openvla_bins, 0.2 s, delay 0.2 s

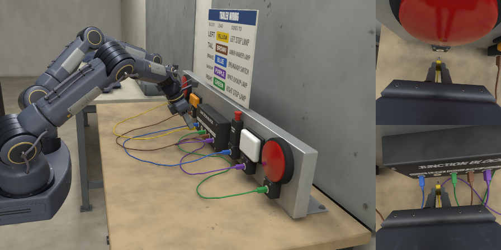R 9 -1 1312, 41 81 42, 28 33 -90, 12. L -75 -124 1659, 41 81 42, 28 33 -90, 12. Base. Camera 496, 4 -94 -33

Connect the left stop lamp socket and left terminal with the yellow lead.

128 128 128 128 128 128 0 128 128 128 128 128 128 0 128 128 128
